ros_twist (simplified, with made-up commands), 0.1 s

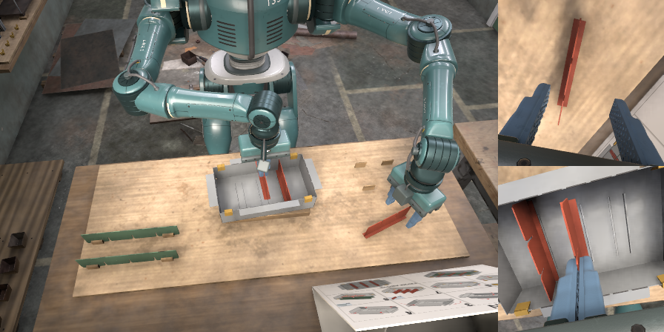R 469 -3 139, -2 -1 -100, 9 -100 1, 0. L 602 308 113, 1 1 -100, 93 36 1, 60. Base. Camera 979 -67 833, -60 3 -80, 9 100 -2

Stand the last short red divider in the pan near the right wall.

right_twist: {linear: {x: 0.032, y: 0.004, z: -0.030}, angular: {x: 0.00, y: 0.00, z: 0.00}}
right_gripper: {position: 0.000}
left_twist: {linear: {x: -0.044, y: -0.007, z: -0.102}, angular: {x: 0.00, y: 0.00, z: 0.00}}
left_gripper: {position: 0.026}
cmd_vel: {linear: {x: 0.000, y: 0.000}, angular: {z: 0.00}}
